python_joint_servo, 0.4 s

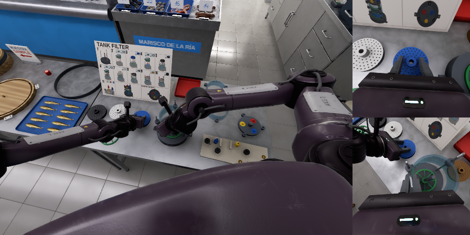R joints 64 46 -90 124 -50 -49 -61, 434 -55 151, 51 25 -82, 44 -90 0, 7. L joints 67 31 -115 85 -5 -29 -85, 581 47 32, 63 -33 -71, -47 -88 0, 44. Torso joints 874. Base. Head -17 58. Camera 122 -20 710, 50 -15 -85, -29 -96 0
right.servo_j([1.115, 0.809, -1.576, 2.168, -0.875, -0.849, -1.064])
right.gripper.move(0.007)
left.servo_j([1.177, 0.545, -2.000, 1.488, -0.082, -0.508, -1.476])
left.gripper.move(0.044)
torso.move(0.874)
base.move(0.000, 0.000, 0.000)
head.move(-0.295, 1.018)

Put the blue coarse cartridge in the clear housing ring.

right.servo_j([1.025, 0.803, -1.726, 2.045, -0.489, -0.867, -1.369])
right.gripper.move(0.000)
left.servo_j([1.172, 0.538, -2.001, 1.478, -0.078, -0.507, -1.477])
left.gripper.move(0.019)
